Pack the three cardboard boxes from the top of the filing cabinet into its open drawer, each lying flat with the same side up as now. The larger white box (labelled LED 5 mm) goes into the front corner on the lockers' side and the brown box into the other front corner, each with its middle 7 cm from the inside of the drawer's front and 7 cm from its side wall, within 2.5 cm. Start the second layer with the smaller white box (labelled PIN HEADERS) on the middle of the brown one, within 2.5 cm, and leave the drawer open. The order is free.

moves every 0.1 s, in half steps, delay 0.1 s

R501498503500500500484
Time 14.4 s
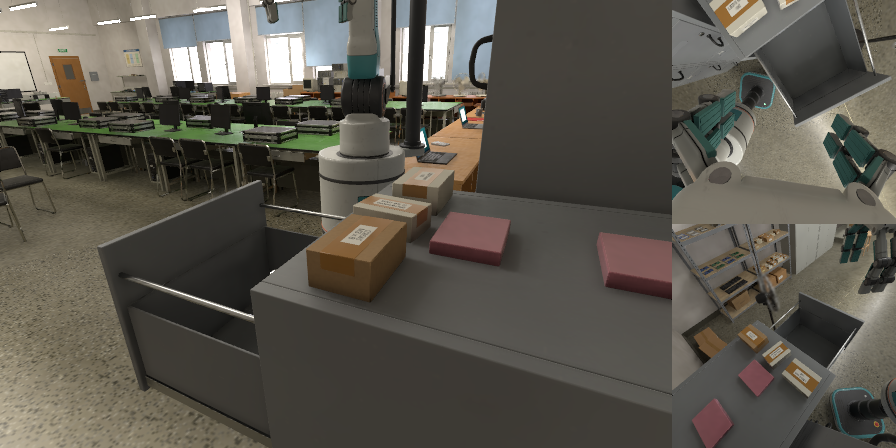C522 R488477441500600500404500471120e518415559

R510506499502504501500
R523522491504510501500
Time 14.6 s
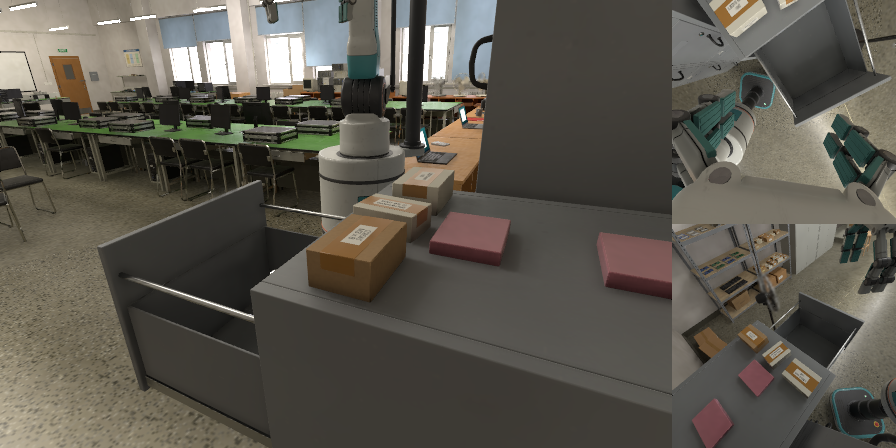C522 R489478440499600501404500472116e518415558

R541540482507518500500
R555554474511524502500
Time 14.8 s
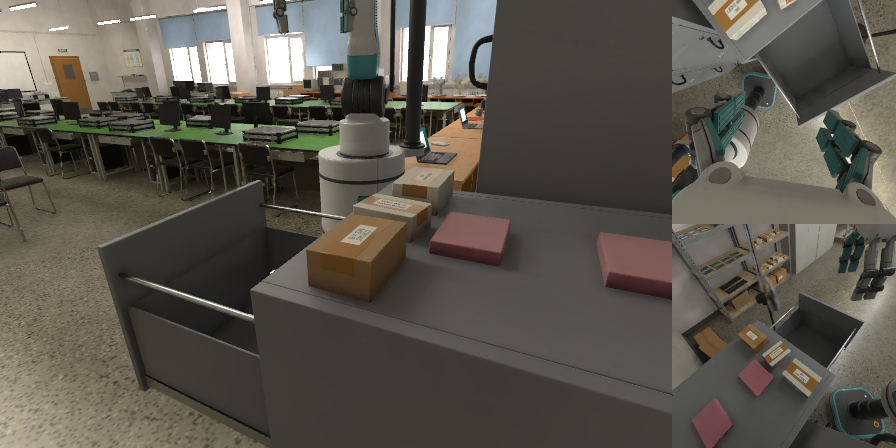C522 R493482438499600503402500478104e518416555

R565564471513528502500
R569568469513530502500
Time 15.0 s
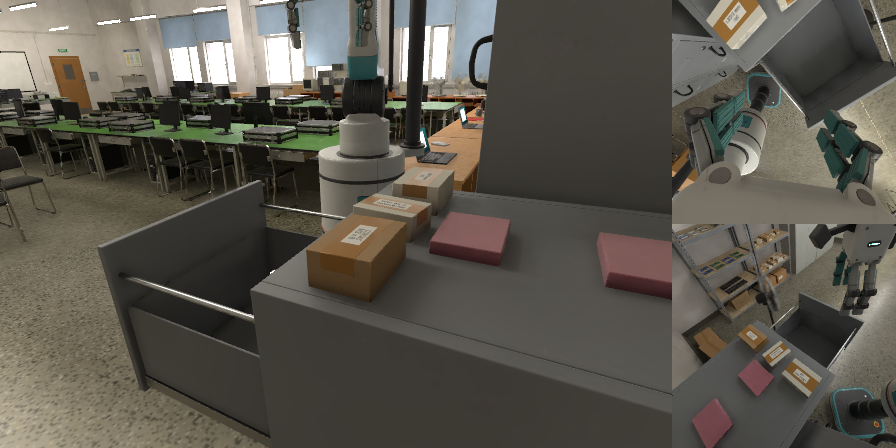C522 R500490435499600508401500489104e518416549

R570568467513530499500
R570568467514530497500
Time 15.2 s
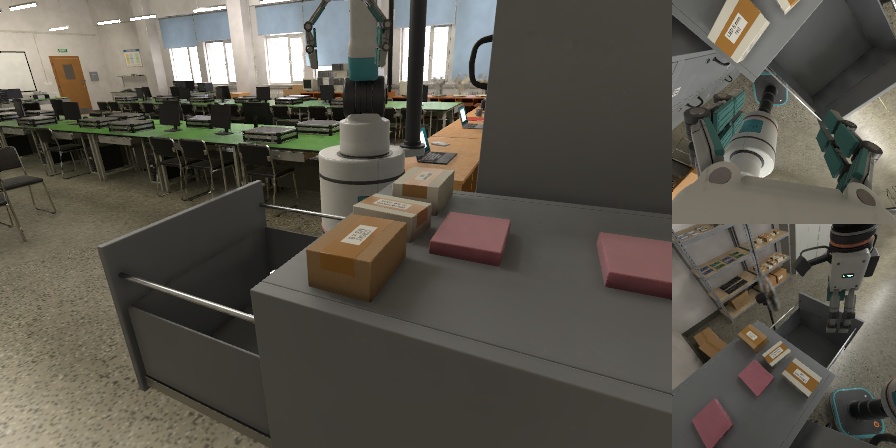C522 R508498431500599513400500501104e518417542

R569570469514530497500
R570570467514530497500
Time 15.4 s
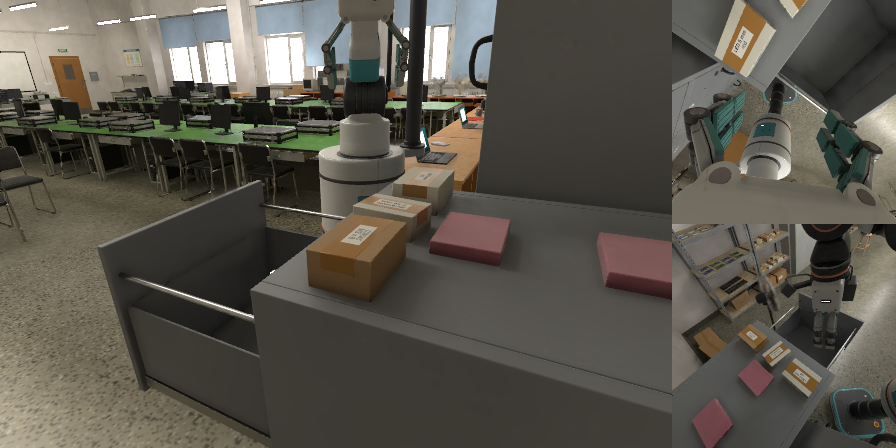C522 R515506427502598519401500513104e518420534

R569568469512532496500
R567570468512532496500
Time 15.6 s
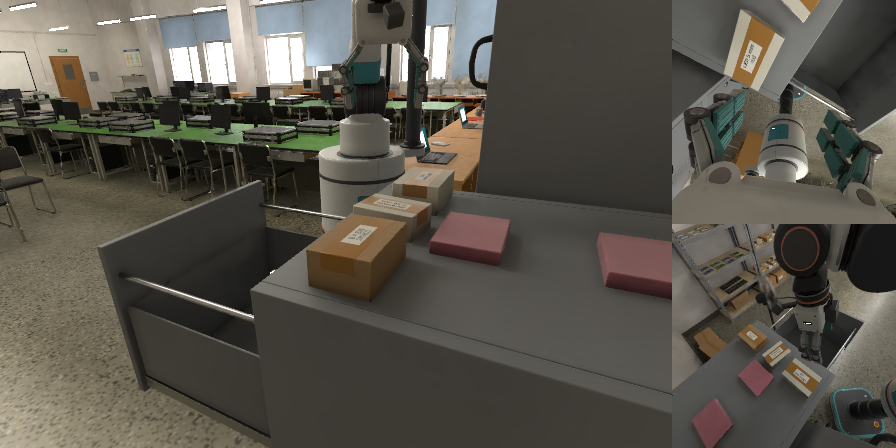C522 R523514423505597523403499525104e520422526

R560570471512530493500
R553568475512526493500
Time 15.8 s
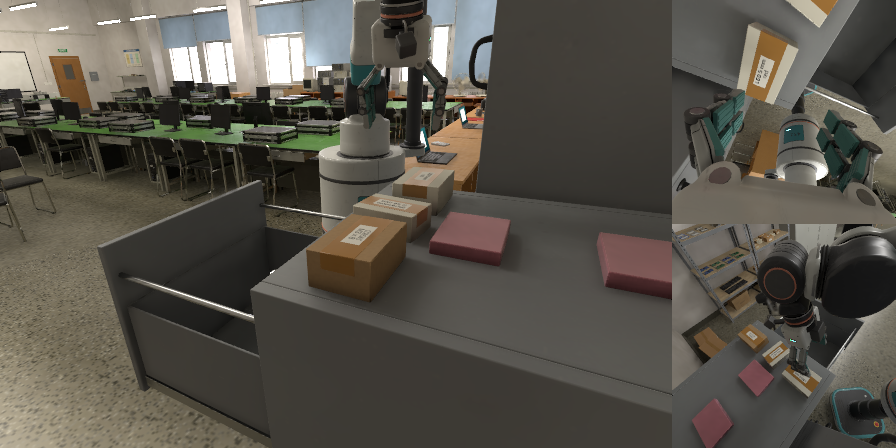C522 R531522419510596527407499536104e521426518

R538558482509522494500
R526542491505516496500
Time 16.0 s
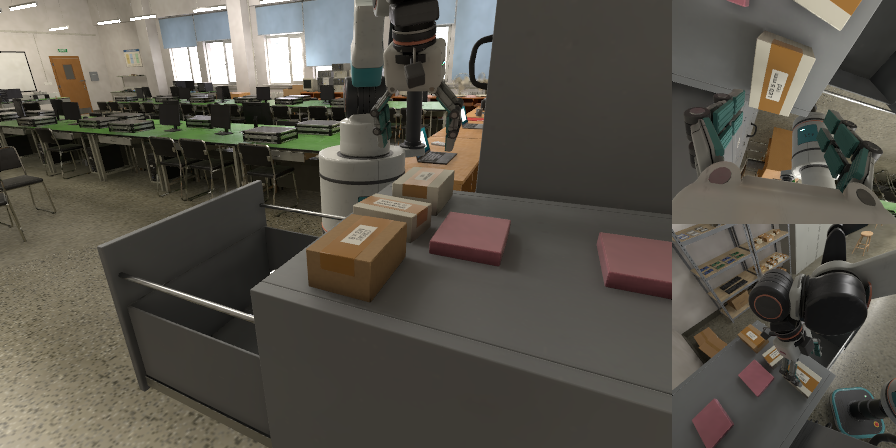C522 R535529417514594530410499544104e522429512

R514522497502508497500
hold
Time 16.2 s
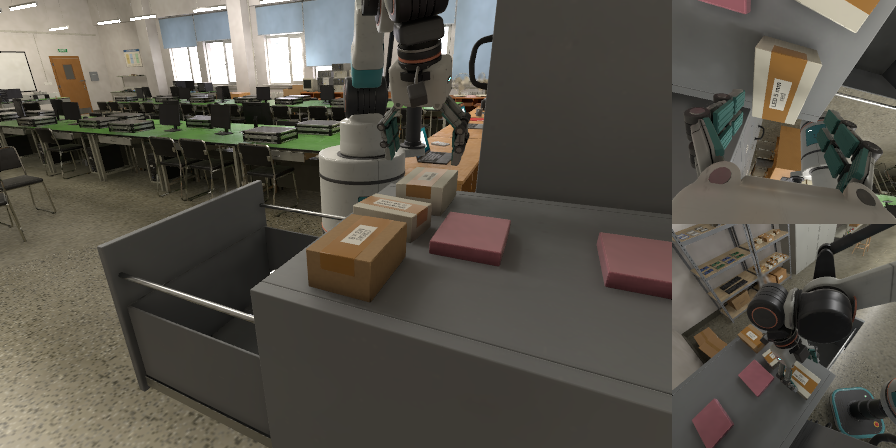C522 R537533416516594531412500547104e522430509

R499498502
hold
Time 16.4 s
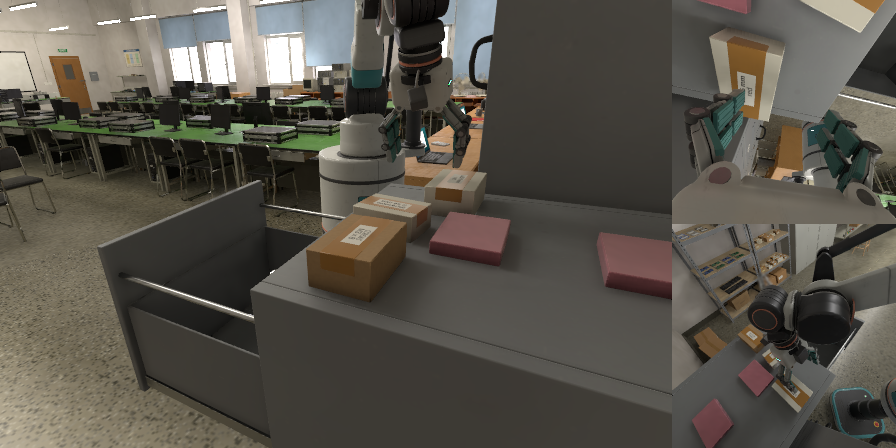C522 R537533416516594531412500547104e522431509

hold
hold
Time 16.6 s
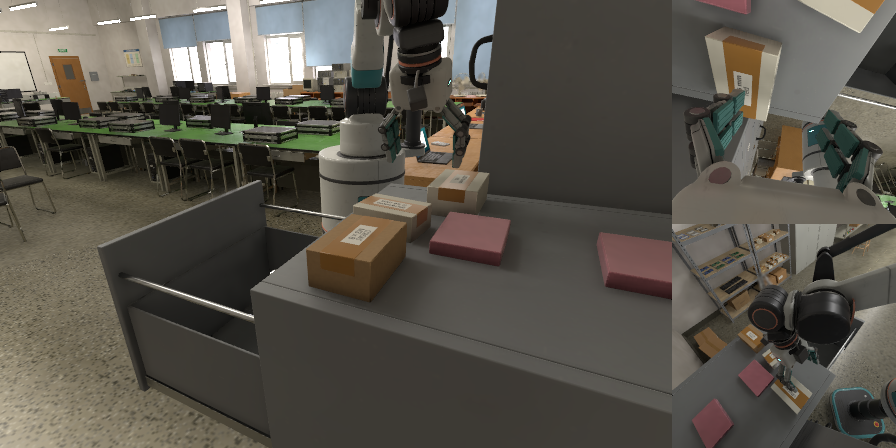C522 R537533416516594531412500547104e522431509

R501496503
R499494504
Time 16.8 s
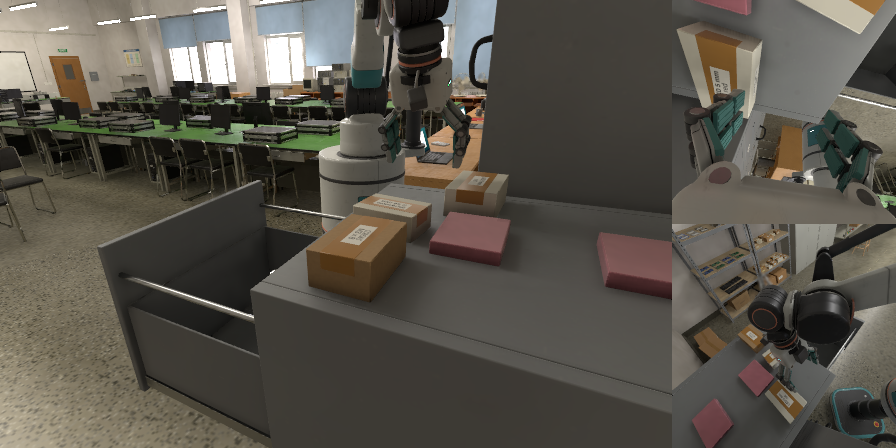C522 R537533416516594531412500547104e522431509

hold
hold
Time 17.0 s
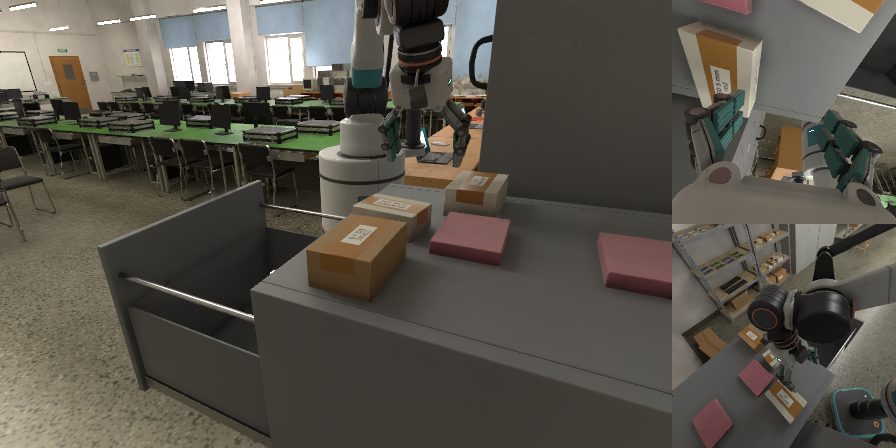C522 R537532416516594531412500547104e522430509

R502496501500502500500
R519498493
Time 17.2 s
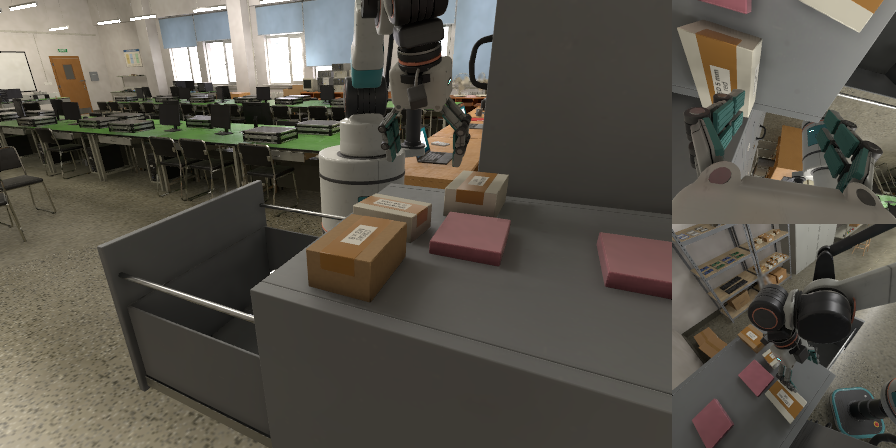C522 R537532416517594530412500548104e522430509

R542498484500502500500
R560498475500502500500
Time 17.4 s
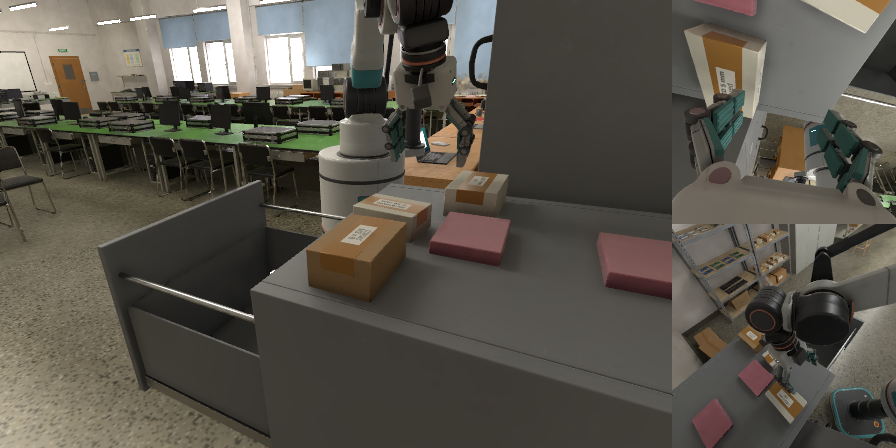C522 R541532414517594530412500548104e523432508

R570500470500504500500
R572508471501504498500
